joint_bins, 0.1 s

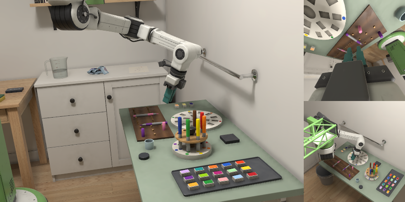R joints -51 79 108 99 -80 -96 -11, 694 50 903, -29 24 -92, -64 -77 0, 16. Torso joints 487. Base. Camera 403 -1222 1334, 16 93 -32, 98 -19 -5

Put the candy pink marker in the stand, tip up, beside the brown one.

121 125 132 118 125 124 126 43 128 128 128 128
